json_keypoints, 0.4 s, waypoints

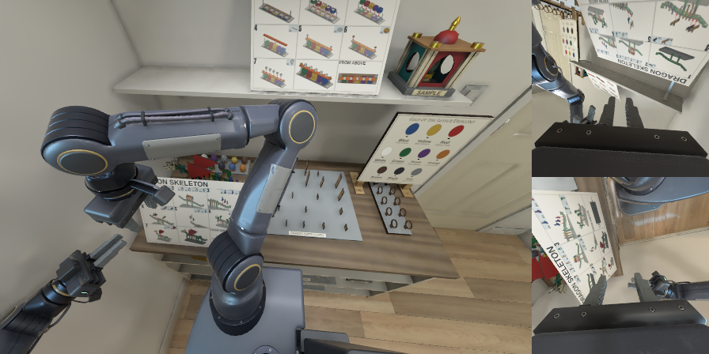R 269 -253 397, 21 -3 -98, 11 99 -1, 50. L 398 -231 271, -56 -82 14, 82 -57 -8, 18. Base. Head -86 49. Camera -22 -79 761, 5 -65 -76, -100 -7 0
{"right": {"points": [243.8, -248.9, 514.7, 264.9, -287.4, 397.8, 272.8, -218.3, 397.1]}, "left": {"points": [465.0, -132.5, 253.9, 413.8, -241.6, 269.1, 382.5, -219.8, 272.2]}, "base": [0.0, 0.0, 0.000], "head": [-1.499, 0.864]}

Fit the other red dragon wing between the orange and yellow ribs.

{"right": {"points": [232.4, -220.8, 520.1, 252.2, -257.9, 402.4, 260.0, -188.8, 402.5]}, "base": [-0.1, 0.0, 0.000], "head": [-1.497, 0.863]}
